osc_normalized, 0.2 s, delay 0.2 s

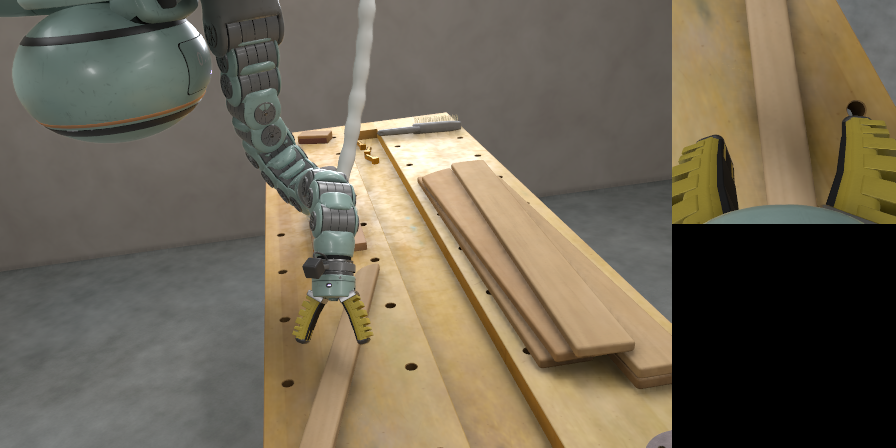R 368 -302 68, -7 -56 -83, -99 13 0, 69. Camera 481 -1178 644, -9 91 -40, 99 5 -11

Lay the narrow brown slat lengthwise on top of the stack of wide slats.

[0.005, -0.048, -0.072, 0.000, 0.000, 0.000, -0.56]
